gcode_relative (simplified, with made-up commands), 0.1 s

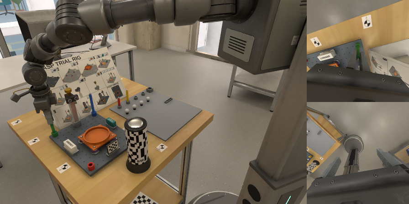R 329 -202 489, 0 0 -100, 0 -100 0, 110. L 353 779 100, 0 0 -100, 100 -2 0, 11. Base. Camera -428 604 601, 80 -28 -53, -34 -94 -1

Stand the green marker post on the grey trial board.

T2 G91 G1 X0.0 Y0.0 Z0.0 A0.0 B0.0 C0.0 S23.9
